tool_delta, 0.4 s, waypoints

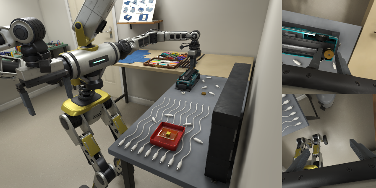R -289 252 483, 0 100 0, -63 0 -78, 110. L 335 417 1212, 0 100 0, 55 0 83, 36. Base. Camera 510, -3 45 89, 100 7 0

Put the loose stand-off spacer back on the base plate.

R500500500 L494491482500500485500 B500500500
